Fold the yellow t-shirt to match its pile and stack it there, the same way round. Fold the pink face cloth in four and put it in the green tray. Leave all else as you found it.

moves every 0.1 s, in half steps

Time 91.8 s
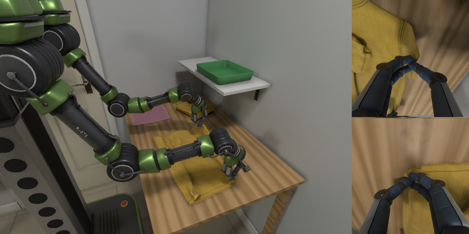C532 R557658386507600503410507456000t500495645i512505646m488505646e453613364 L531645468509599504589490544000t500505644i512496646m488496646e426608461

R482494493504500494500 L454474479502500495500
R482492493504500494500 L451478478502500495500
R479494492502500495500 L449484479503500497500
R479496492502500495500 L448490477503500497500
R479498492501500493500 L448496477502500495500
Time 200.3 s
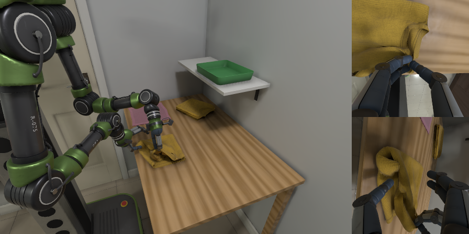C532 R453648438558556559540417540070t500456645i512542647m488543647e406600330 L477644417504599487532487406000t500505645i512495646m488494646e386604461

R465494465 L489516481510500502500
R465494465501502497500 L490518482510500502500
R466496462502504499500 L492518482510500502500
R466494462 L493518484510500502500
R468496462502504499500 L493516484510500502500
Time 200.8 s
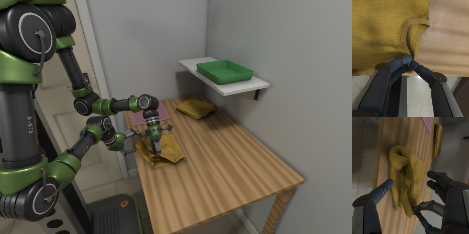C532 R447647431560555558540417538070t500456645i512542647m488543647e408597321 L476648413502600494533494406000t500505645i512495646m488494646e387604460

R470496461 L492516486510500502500
R473500459500504500500 L493516488511500504500
R475504458 L493518488511500504500
R480510459500504500500 L495518489508500503500
R483514457 L495516489508500503500
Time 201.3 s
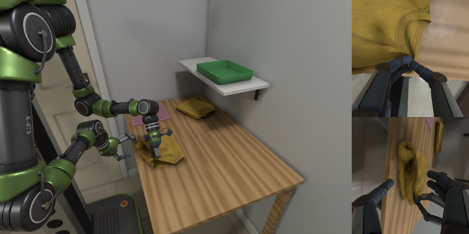C532 R442648422561555557541416537070t500456645i512542647m488543647e412593313 L475652410500600501533501405000t500505645i512495646m488493646e389604458

R486520458499504498500 L494516492508500503500
R489524459500504500500 L494516492510500502500
R490528463500504500500 L494518492510500502500
R494530466500504500500 L496518491511500504500
R495534469500506500500 L497516493511500504500
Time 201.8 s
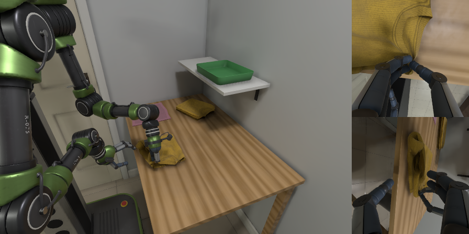C532 R440653414563555555541416536070t500456645i512542647m488543647e416589306 L474656409497600508532509406000t500505644i512495646m488493646e391604457

R497538473 L498516495510500502500
R499534478500504500500 L497514497507500501500
R500528485500504500500 L497510497505500502500
R499516494
L497502499
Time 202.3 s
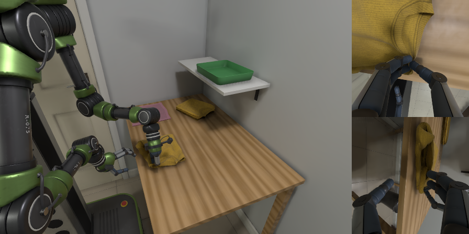C532 R441659410565555553542416534070t500456645i512542647m488543647e417588305 L474658408495599513532514406000t500505644i512495646m488493646e393603455

L498500501
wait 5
R499498503
hold
hold
hold
L498502501502500499500t500465473i500528482m500530482
L498504501t500477483i500517489m500519489
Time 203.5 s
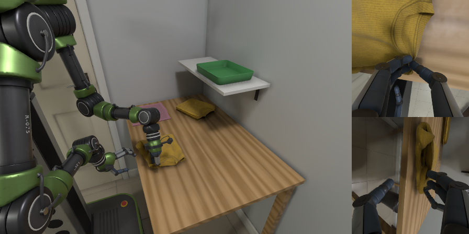C532 R441659411565555553543416534070t500456645i512542647m488543647e417588305 L474658408495599513532514406000t500505644i512495646m488493646e393603455

L497506499t500502497i500495498m500497498
L497508499503500501500t500521501i500479501m500481501
L497510497t500525502i500475502m500477501
L497510497505500502500t500521502m500480501
L498508495t500509500i500491500m500491500
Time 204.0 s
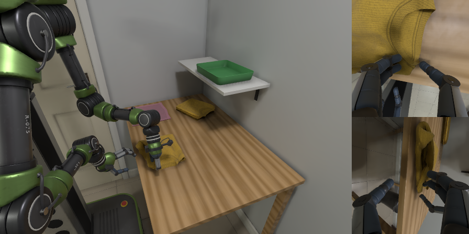C532 R441659411565555553543416534070t500456645i512542647m488543647e417588305 L473660407495599516532517407040t500529645i512472647m488472646e394603454

L498506495t500502500i500498500m500498500
L499504492
L500500491
L500498489
L500498491
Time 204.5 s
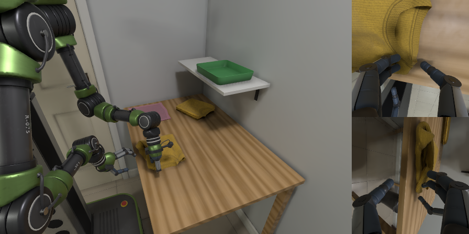C532 R441659411565555553543416534070t500456645i512542647m488543647e417588305 L474661405494598516532517407041t500530645i512471647m488472646e395603453

L500498491
hold
L500500496
hold
hold
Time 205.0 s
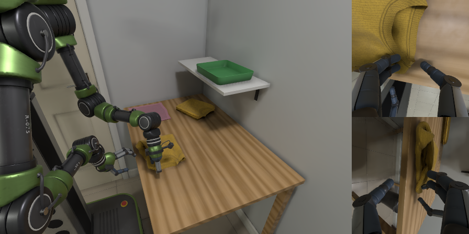C532 R441659411565555553543416534070t500456645i512542647m488543647e417588305 L474661404494598516532517407041t500530645i512472647m488472646e396603453

L498498501
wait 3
L499490503t500505500i500495500m500495500
L499482503t500513500i500487500m500487500
L499468503497500499500t500521500i500479500m500479500
L497458503495500498500t500525500i500475500m500475500
L498450505492500497500t500522500i500477500m500477500
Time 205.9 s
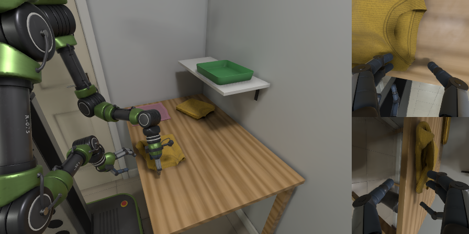C532 R441659411565555553543416534070t500456645i512542647m488543647e417588305 L474657404495599515532516407081t500550646i512452647m488452647e395603453

L500448509492500497500t500514500
L504454518492500497500
L508462527490500498500
L510472537490500498500
L511478545492500497500
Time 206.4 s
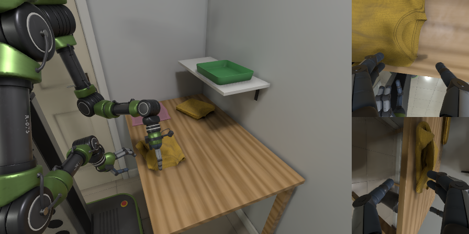C532 R441659411565555553543416534070t500456645i512542647m488543647e417588305 L475648408497600509532509406109t500564646i512438647m488438647e394603455

R497500503 L511484550494500496500
R497498503 L513486549495500498500
R495496509 L513488549495500498500
R496492515499502498500 L514492551495500498500
R495488524 L514496551495500498500
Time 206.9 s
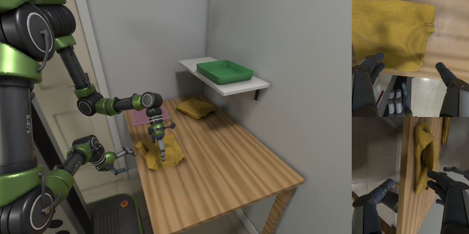C532 R440659412565555553543416534070t500456645i512542647m488543647e417589306 L478645418499600504532505406109t500564646i512438647m488438647e392604458

R494484531501504497500 L514498551
R492482536 L515500550497500499500
R491480539501504497500 L515502550497500499500
R493480540501504497500 L515504550
R494480542501506497500 L515506548497500499500
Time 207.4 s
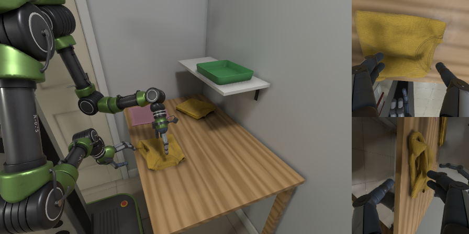C532 R439656419567553552542415533070t500456645i512542647m488543647e419593312 L482646428499600502533502405109t500564646i512438647m488438647e393604460

R494482542501506497500 L515506548
R494482542501506497500 L515508548497500499500
R496484545501506497500 L514512546
R500486546502506499500 L513516540
R506486548504506498500 L509524531
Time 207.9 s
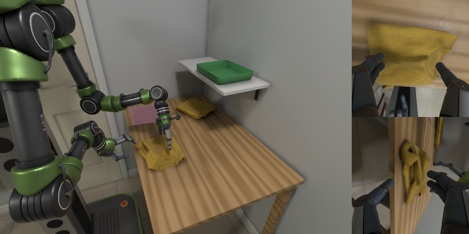C532 R439652427570552549542414530070t500456645i512542647m488543647e419597321 L485648438500600500533500405109t500564646i512438647m488438647e394603461

R511488545502506499500 L507532521
R516490541501506497500 L504542514
R517490538501506497500 L502546510
R520492535501506497500 L501550506
R520494531 L500548504
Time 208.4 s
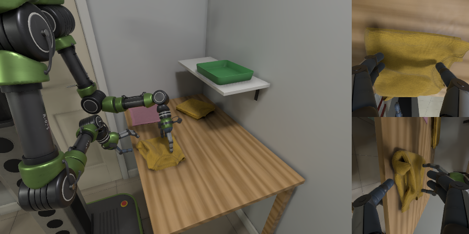C532 R442650436573550547542414527070t500456645i512542647m488543647e416600329 L486656441500600500533500405109t500564646i512438647m488438647e395603462

R516496526500504500500 L501542502
R512498517500504500500 L500532500
R505498511 L500520500
R502500504
hold
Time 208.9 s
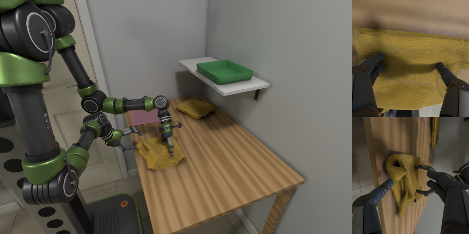C532 R445650440574550545543414526070t500456645i512542647m488543647e415601333 L487663441500600500532500405110t500564646i512437647m488438647e395603462

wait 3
Lm500499500
R501498502
R506498504 Li500500499
R512500508
R520500511
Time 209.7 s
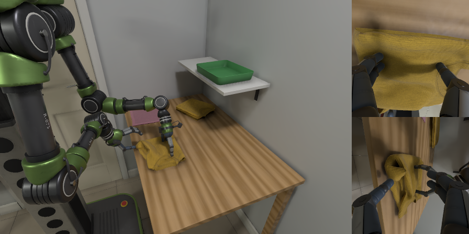C532 R446650440574550545543414526070t500456645i512542647m488543647e414602334 L487663441500600500532500405110t500564646i512437646m488437647e395603462

R526500515
R529500516
R530500518 Lt500501500i500501501
R529502516
R529502516
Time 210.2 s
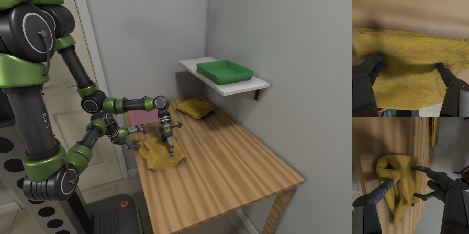C532 R452650443574550545543414526070t500456645i512542647m488543647e412602337 L487663441500600500532500405111t500565646i512437646m488437647e395603462

R529502516
R527502517
R527504517
R527506517 Lt500499500
R529506516
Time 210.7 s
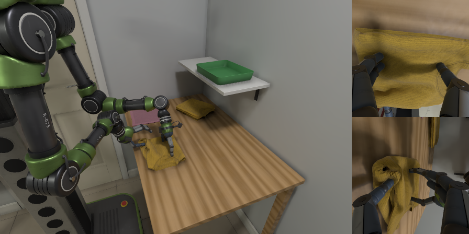C532 R458651447574550545543414526070t500456645i512542647m488543647e411603341 L487663441500600500532500405111t500564646i512437646m488437647e395603462

R526506515
R521504513
R513502510 Li500501501
hold
hold
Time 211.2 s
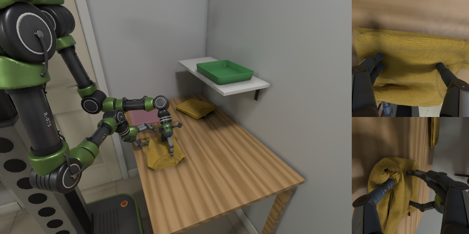C532 R462652449574550545543414526070t500456645i512542647m488543647e411604345 L487663441500600500532500405110t500564645i512437647m488437647e395603462

R500500500
hold
hold
Li500502500
hold
R499500498t500500501
Li500501500
hold
hold
Li500501500
hold
Rt500500499
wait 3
R492498497t500499500
R483498492
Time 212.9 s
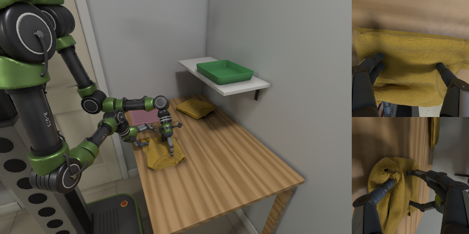C532 R462652449574550545543414526069t500456645i512542647m488543647e411604345 L487663441500600500532500405110t500564645i512437646m488437647e395603462

R471496484
R464494478
R461492476
R459494472
R461494471
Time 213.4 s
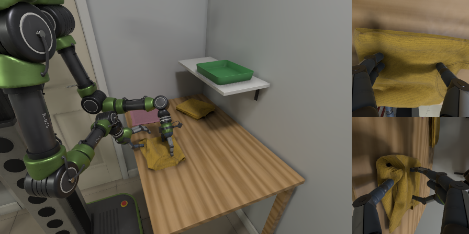C532 R455651445574550545543414526070t500456645i512542647m488543647e411603339 L487663441500600500532500405110t500564645i512437646m488437647e395603462

R461494471
R460494469
R460494469500498500500
R461494467498496501500
R464494468
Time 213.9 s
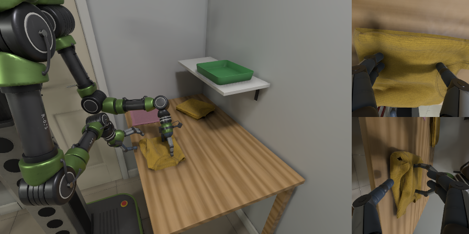C532 R447650438573551546543414527070t500456645i512542647m488543647e413601332 L487663441500600500532500405110t500564645i512437646m488437647e395603462

R467496464499496503500
R469496463499496503500
R473502459499494503500
R477504458 Lm500501500
R483510455498494501500
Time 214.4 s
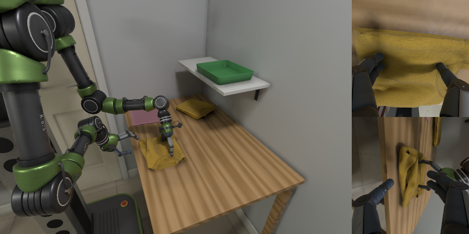C532 R441650430571552547543415529070t500456645i512542647m488543647e416598324 L487663441500600500532500405110t500564645i512437646m488437647e395603462

R485514456498494501500
R490518456499494503500
R492520458499494503500 Li500501501
R496524456499494503500 Lm500499500
R498526460498492501500
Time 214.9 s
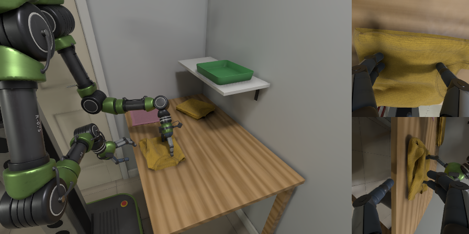C532 R440654421568553550543415532070t500456645i512542647m488543647e418594316 L487663441500600500532500405110t500564645i512437647m488437647e395603462

R501532462498492501500
R503532466498492501500
R504530474 Lt500500501
R502524480501496502500
hold
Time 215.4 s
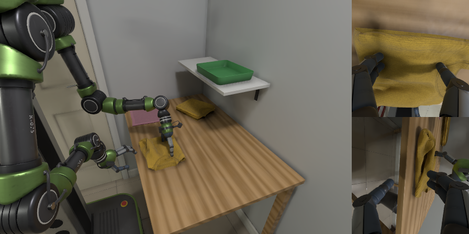C532 R441660415565554553542416534070t500456645i512542647m488543647e417591310 L487663441500600500532500405110t500564646i512437647m488437647e395603462

R499506494500498500500 Li500501500
Lt500497501i500503501m500503501
R500500500 Lt500491501i500507501m500508501
Lt500485502i500511502m500512502
Lt500486501i500511501m500511501
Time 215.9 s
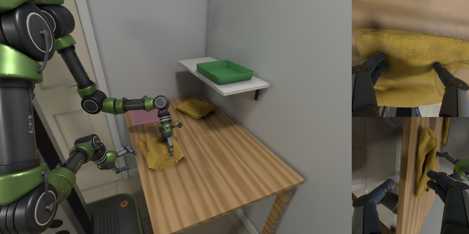C532 R441661415565554553542416534070t500456645i512542647m488543647e417591309 L487662441500600500532500405095t500556647i512442648m488445648e395603462

Lt500491500m500507500
Lt500497499i500504499m500502499
Li500503499m500501499
hold
Li500503500
Lt500499500
Lt500498500i500503500m500502500
L496498500t500484499i500514500m500512500
L496494500t500468496i500526499m500525498
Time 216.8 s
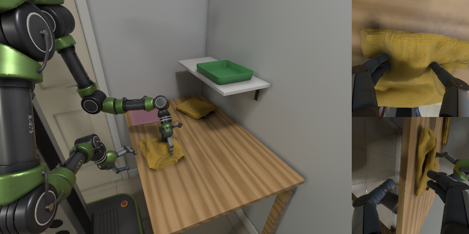C532 R441661415565554553542416534070t500456645i512542647m488543647e417591309 L487662441500600500533500405082t500550646i512449647m488452647e395603462

L496486502t500454487i500538494m500536493
L496480502t500458483i500538490m500537490
L496474502t500471487i500530491m500529491
L496470502t500485495i500519495m500519495
L493472505t500490499i500513498m500514498
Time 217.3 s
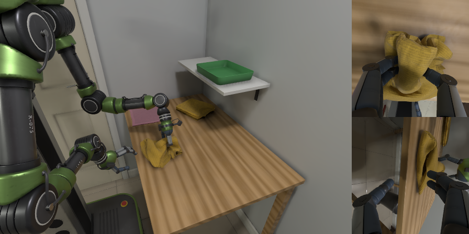C532 R441661415565554553542416534070t500456645i512542647m488543647e417591309 L486659441500600500533500405015t500514639i512481643m488482643e395603462

L490476507t500493500i500509499m500509499
L483482512t500497501i500505500m500505500
L479488511t500500501i500502500m500502500
L475492513t500501501i500501500m500502500
L472498510i500501500m500502500
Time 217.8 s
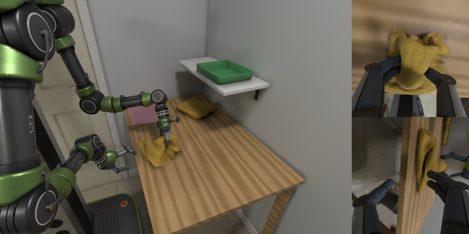C532 R441661415565554553542416534070t500456645i512542647m488543647e417591309 L484655443500600500533500405021t500519644i512481646m488481646e392604462

L473502508t500500501i500501500m500501500
L474508505
L475514502t500500501i500501500
L477516501t500499500
L475514498
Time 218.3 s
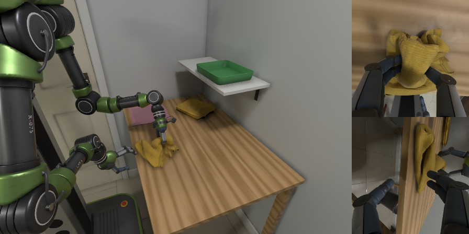C532 R441661415565554553542416534070t500456645i512542647m488543647e417591309 L479657444500600500533500405024t500522646i512480646m488481646e387604463

L472510497
L472504495i500501500
L473500492m500501500
L472498491t500499500
L472496491
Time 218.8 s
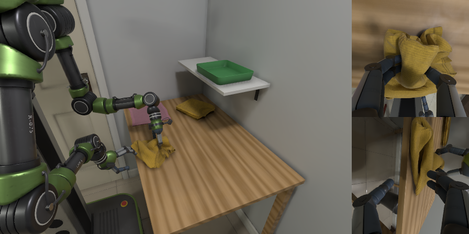C532 R441661415565554553542416534070t500456645i512542647m488543647e417591309 L473658443500600500533500405025t500521646i512479647m488480647e382605463

L472496491
L470496491
L472496491
L472496491
L472496491
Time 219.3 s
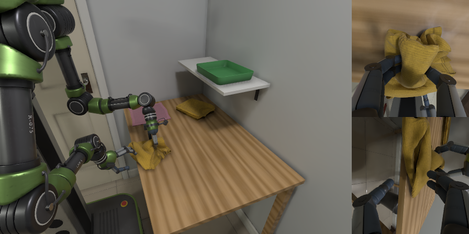C532 R441661415565554553542416534070t500456645i512542647m488543647e417591309 L468658441500600500533500405025t500522646i512479647m488480647e376605463

L473496492
L470498491
L472498491
L474498492
L480498494
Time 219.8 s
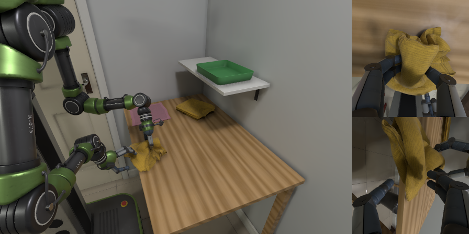C532 R441661415565554553542416534070t500456645i512542647m488543647e417591309 L462657439500600500533500405025t500522646i512479647m488480647e371605463

L488498497
L493498499
hold
hold
hold
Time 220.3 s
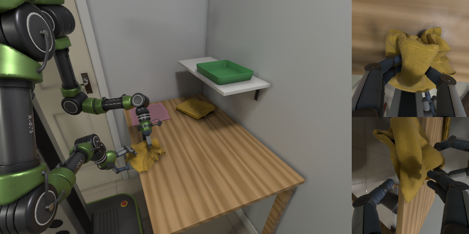C532 R441661415565554553542416534070t500456645i512542647m488543647e417591309 L461657439500600500533500405025t500522646i512479647m488480647e370605463

hold
hold
hold
L498504501
L500508500
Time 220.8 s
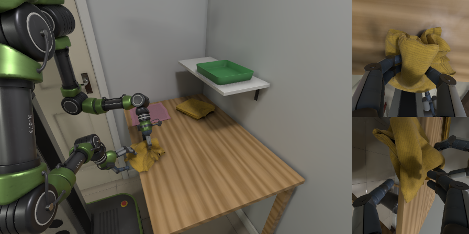C532 R441661415565554553542416534070t500456645i512542647m488543647e417591309 L461657439500600500533500405025t500522646i512479647m488480647e370605463

L500514500
L500518500
L501520502
L501522502
L501518502
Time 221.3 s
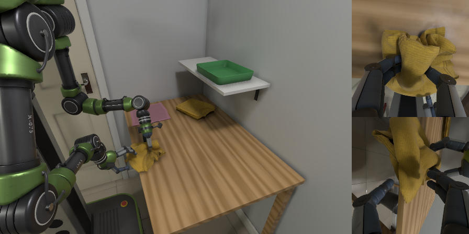C532 R441661415565554553542416534070t500456645i512542647m488543647e417591309 L461661439500600500533500405025t500522646i512479647m488480647e370605463

L500514500
hold
hold
hold
hold
L498506501t500504501i500496501m500496501
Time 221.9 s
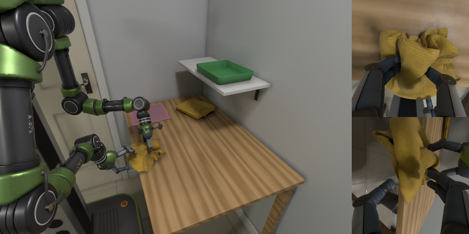C532 R441661415565554553542416534070t500456645i512542647m488543647e417591309 L461662439500600500533500405025t500521646i512479647m488480647e370605463

Lt500522503i500478503m500478503
Lt500540501i500461501m500460501
Lt500541499i500460499m500460499
Lt500535495i500465495m500466495
Lt500523494i500476494m500476494
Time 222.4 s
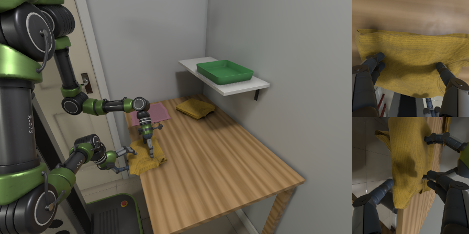C532 R441661415565554553542416534070t500456645i512542647m488543647e417591309 L461663439500600500533500405116t500567646i512435647m488434647e370605463

Lt500515495i500483495m500484495
Lm500491496
L498500501t500491503i500507502m500507502
Lt500477506i500520505m500518505
Lt500466506i500528506m500527506
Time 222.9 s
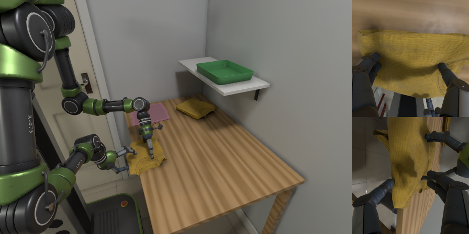C532 R441661415565554553542416534070t500456645i512542647m488543647e417591309 L461663439500600500533500405111t500563646i512435647m488435647e370605463

Lt500469503i500525504m500524504
Lt500483500i500515501m500513501
Lt500495499i500507499m500505499
Lt500500498i500504498m500503498
hold
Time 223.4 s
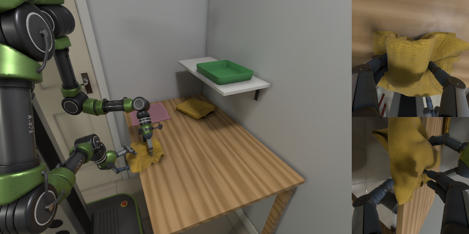C532 R441661415565554553542416534070t500456645i512542647m488543647e417591309 L461662439500600500533500405075t500544647i512452648m488452648e370605463

Li500504499m500503499
Lt500499499i500504499m500504499
Lm500503499
Li500503500
Lt500498500i500503500m500502500
hold
Lt500499500
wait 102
Lt500503501i500498501m500497501
Lt500514501i500487501m500487501
Lt500523500i500478500m500478500
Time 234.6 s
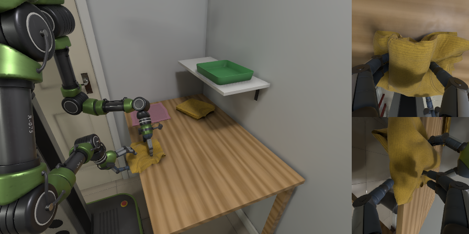C532 R441661415565554553542416534070t500456645i512542647m488543647e417591309 L461662439500600500533500405086t500552647i512449648m488448648e370605463

Lt500522499i500478499m500479499
Lt500517498i500482498m500483498
Lt500511498i500488498m500489498
Lt500507498m500493498
hold
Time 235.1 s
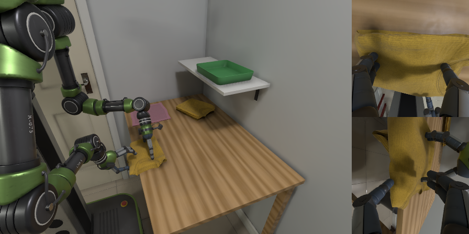C532 R441661415565554553542416534070t500456645i512542647m488543647e417591309 L461663439500600500533500405126t500575644i512426646m488427646e370605463

Lt500492503i500507502m500506502
Lt500481505i500515504m500514504
Lt500473506i500521505m500521505
hold
Lt500488501i500510501m500509501
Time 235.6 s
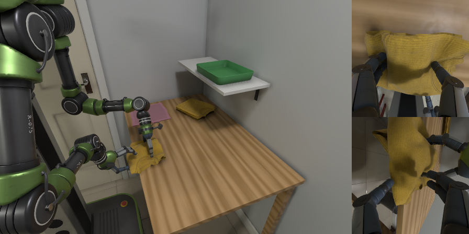C532 R441661415565554553542416534070t500456645i512542647m488543647e417591309 L461662439500600500533500405093t500553650i512443650m488444650e370605463

Lt500499499i500502499m500501499
Lt500504498i500498498m500497498
Lt500505498m500496498
Lt500505498i500498499
hold
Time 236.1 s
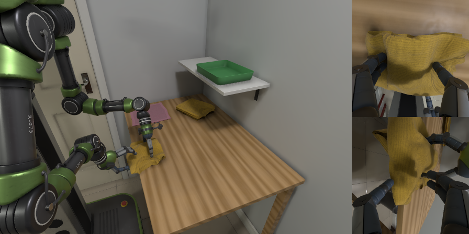C532 R441661415565554553542416534070t500456645i512542647m488543647e417591309 L461662439500600500533500405099t500557647i512442648m488441648e370605463

Lt500503499i500499499m500499499
hold
hold
hold
hold
hold
hold
hold
hold
Li500499500
hold
hold
Lm500499500
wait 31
Lt500502500
Lt500506500i500496500m500496500
Lt500512500i500489500m500490500
Lt500514499i500486500m500487500
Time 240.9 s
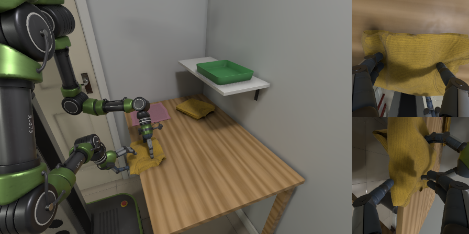C532 R441661415565554553542416534070t500456645i512542647m488543647e417591309 L461662439500600500533500405118t500568647i512433647m488433647e370605463

Lt500511498i500489499m500489499
Lt500507498i500493499m500493499
Lt500504499m500496499
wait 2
Lm500501500
Li500501500
Lt500499500m500501500
Li500501500m500501500
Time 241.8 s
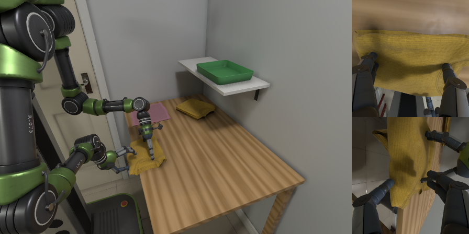C532 R441661415565554553542416534070t500456645i512542647m488543647e417591309 L461663439500600500533500405126t500577645i512425646m488425646e370605463

Lt500499501m500502501
Lt500498501i500501501
hold
Lt500498501i500502501
Lt500498501
Li500502500
Li500502500
Lm500501500
Lt500498501
Lm500501500
Lt500497501
Lt500497500
hold
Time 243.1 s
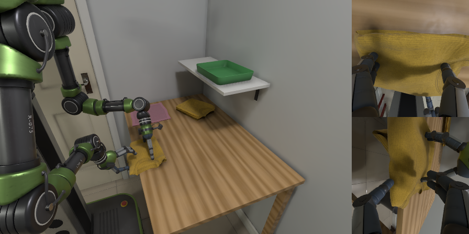C532 R441661415565554553542416534070t500456645i512542647m488543647e417591309 L461663439500600500533500405126t500575646i512426646m488426647e370605463

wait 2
Lt500499501i500501501
R497500499
R492504497 Lt500499501
R486510493501500497500 Li500502501
R478516490505500496500
